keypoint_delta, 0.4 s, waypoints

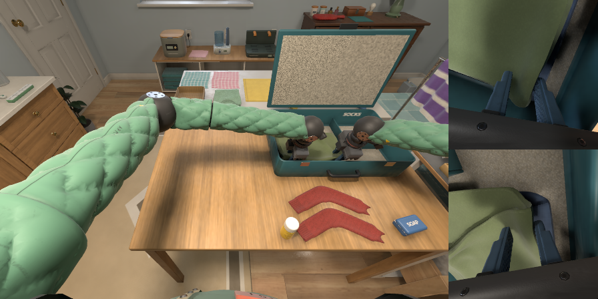R 490 643 554, 0 97 26, -1 26 -97, 30. L 289 642 555, 0 97 26, -1 26 -97, 30. Base. Head 0 48. Camera 1510, 0 74 68, 100 0 0

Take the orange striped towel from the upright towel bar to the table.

R500457496500499505500502496 L500457496501500496501498505 B500500500
